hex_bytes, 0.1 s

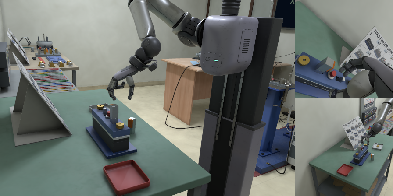R -77 261 805, 0 100 0, -99 0 -14, 41, tips 12 13 105, 20 66 105, 5 66 106, -9 34 55. Base. Camera 436, 2 31 95, 100 -5 0

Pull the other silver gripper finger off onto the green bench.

84C85681080280C70F7EB800800800800800800800800800800800800800800800
